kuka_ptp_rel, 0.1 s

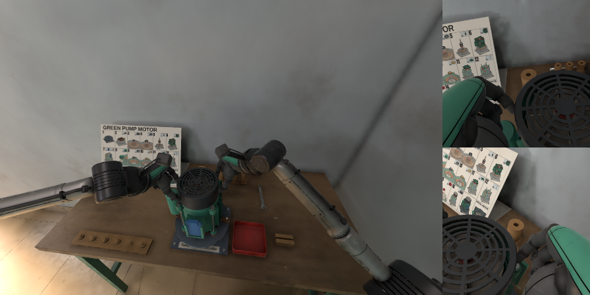R joints 39 18 -43 108 37 -76 42, 468 58 251, -13 38 -92, 95 33 0, 30, tips 15 16 125, 15 78 125, 6 44 66, -10 42 58, -21 41 53. L joints 49 78 -62 137 36 -58 97, 427 184 251, 15 -40 -90, -95 -32 -2, 37, tips 15 -11 125, 14 -81 125, 7 -45 63, -10 -43 56, -22 -41 51. Torso joints 336. Base. Camera 107 10 649, 81 9 -58, 11 -99 0

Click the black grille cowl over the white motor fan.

R: PTP_REL {A1 0.37, A2 0.55, A3 0.78, A4 0.34, A5 0.97, A6 -0.58, A7 -0.38}
R: GRIP(36.2)
R: SET_thumb({thumb_x -0.2, thumb_y -1.3, thumb_z 0.0})
R: SET_index({index_x -0.1, index_y 1.1, index_z -0.1})
R: SET_middle({middle_x 0.0, middle_y 0.5, middle_z 1.5})
R: SET_ring({ring_x 0.1, ring_y -0.6, ring_z 1.6})
R: SET_little({little_x -0.3, little_y -0.6, little_z 0.9})
L: PTP_REL {A1 0.17, A2 1.53, A3 0.45, A4 0.49, A5 1.21, A6 0.75, A7 -0.47}
L: GRIP(37.0)
L: SET_thumb({thumb_x -1.3, thumb_y 0.8, thumb_z 0.0})
L: SET_middle({middle_x 0.0, middle_y 0.5, middle_z 3.0})
L: SET_ring({ring_x 0.1, ring_y 1.2, ring_z 3.1})
L: SET_little({little_x 0.7, little_y 0.5, little_z 2.6})
